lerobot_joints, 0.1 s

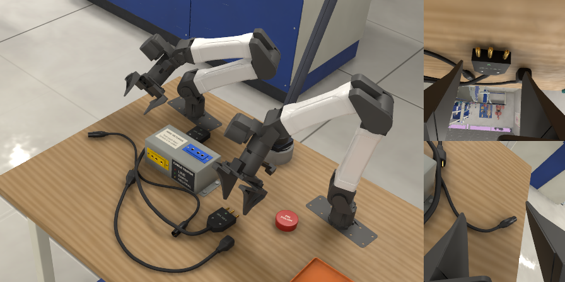R joints -55 -61 168 30 34 95, 273 -316 126, 90 16 -40, 40 -66 63, 75. L joints 56 -9 135 31 123 46, 267 107 42, 63 3 -78, 4 100 7, 75. Camera 1180 922 1234, -55 -55 -63, -74 67 6
{"right_j1.pos": -55.4, "right_j2.pos": -60.9, "right_j3.pos": 167.8, "right_j4.pos": 29.7, "right_j5.pos": 33.5, "right_j6.pos": 94.7, "right_grip.pos": 100, "left_j1.pos": 56.3, "left_j2.pos": -8.9, "left_j3.pos": 135.1, "left_j4.pos": 31.0, "left_j5.pos": 122.6, "left_j6.pos": 45.9, "left_grip.pos": 100}

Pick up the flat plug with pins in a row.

{"right_j1.pos": -55.4, "right_j2.pos": -60.9, "right_j3.pos": 167.8, "right_j4.pos": 29.7, "right_j5.pos": 33.5, "right_j6.pos": 94.7, "right_grip.pos": 100, "left_j1.pos": 55.9, "left_j2.pos": -8.5, "left_j3.pos": 135.2, "left_j4.pos": 29.7, "left_j5.pos": 122.6, "left_j6.pos": 45.9, "left_grip.pos": 100}
